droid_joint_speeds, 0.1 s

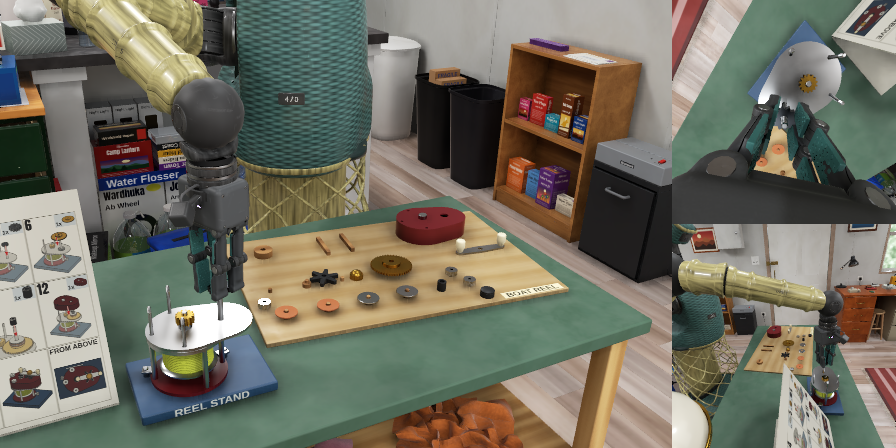R joints 113 17 52 67 -56 -73 80, 929 -79 164, 0 0 -100, -66 -75 0, 21. Torso joints 550. Camera 1755 49 631, -91 3 -42, 3 100 2

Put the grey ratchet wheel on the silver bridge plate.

[0.00, 0.00, 0.00, 0.00, 0.00, 0.00, 0.00, 0.88, 0.000]
